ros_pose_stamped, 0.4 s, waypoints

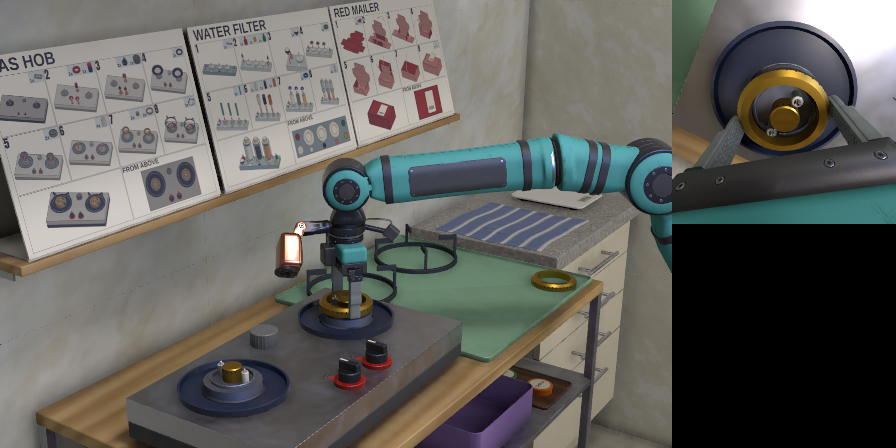R 778 446 122, 0 0 -100, -73 68 0, 98. Camera -75 1906 831, 49 -81 -31, -86 -51 0
pose: {position: {x: 0.7779, y: 0.4463, z: 0.1216}, orientation: {x: -0.400, y: 0.917, z: 0.002, w: 0.001}}
gripper: {position: 0.0983}

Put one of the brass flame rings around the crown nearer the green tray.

pose: {position: {x: 0.7778, y: 0.4469, z: 0.1154}, orientation: {x: -0.400, y: 0.917, z: 0.002, w: 0.001}}
gripper: {position: 0.0883}
